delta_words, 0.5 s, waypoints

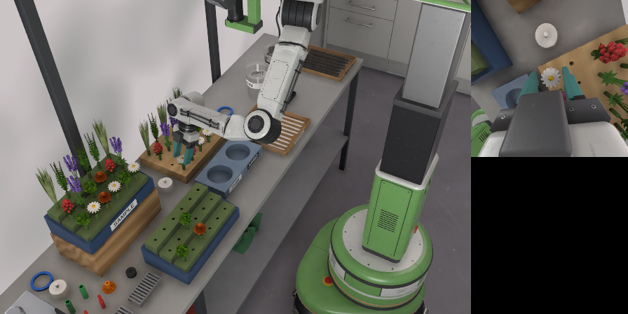R -263 1334 1370, -24 94 -24, -69 1 72, 50. Base. Camera 2192, -3 70 71, 100 5 0

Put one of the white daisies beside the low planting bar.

R down 8 tipaway 0 close 6 B500500500
